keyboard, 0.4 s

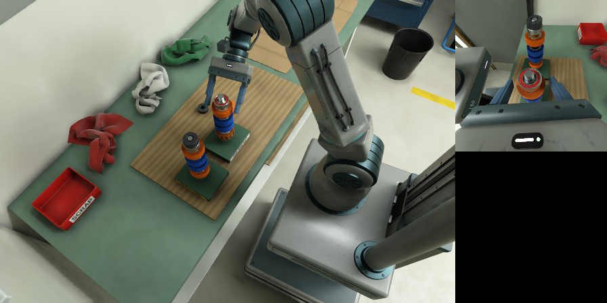R -53 672 526, -29 64 -72, -93 0 38, 76. Base. Camera 1693, -5 87 49, 100 6 0

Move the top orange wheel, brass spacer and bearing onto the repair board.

> r3 x30
